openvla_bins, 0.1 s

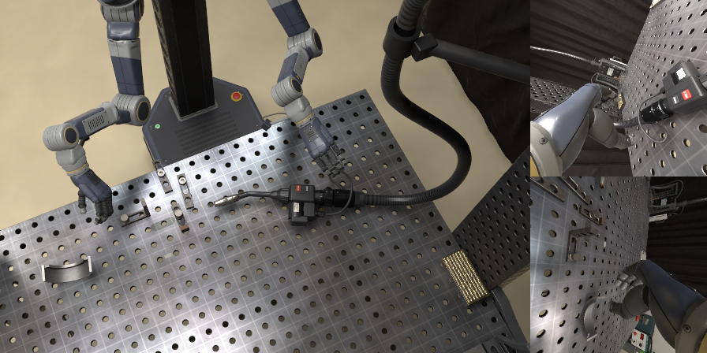R -469 98 1749, -30 80 51, 94 34 2, 32, tips 15 23 125, 21 70 125, 4 71 125, -12 71 122, -28 73 110. L 182 -44 1834, 54 48 69, -20 -73 66, 76, tips 15 -1 125, 21 -92 126, 4 -92 125, -12 -93 122, -28 -94 108. Camera 2668, 3 -41 -91

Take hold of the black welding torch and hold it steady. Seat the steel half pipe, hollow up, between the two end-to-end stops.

128 134 129 129 115 122 84 128 128 128 128 128 128 128 128 128 128 128 128 128 128 128 125 135 128 132 134 128 201 128 128 128 128 128 128 128 128 128 128 128 128 128 128 128
